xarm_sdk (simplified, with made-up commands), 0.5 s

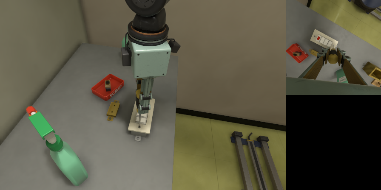R 943 -203 202, 0 0 -100, -35 94 0, 30. Base. Camera 904 151 631, 8 -67 -74, -98 -17 5
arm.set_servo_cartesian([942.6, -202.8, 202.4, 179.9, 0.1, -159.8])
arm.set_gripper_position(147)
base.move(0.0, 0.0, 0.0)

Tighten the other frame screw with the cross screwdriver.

arm.set_servo_cartesian([942.1, -201.4, 201.4, 180.3, 0.0, -181.4])
arm.set_gripper_position(0)
base.move(0.0, -0.1, 0.0)
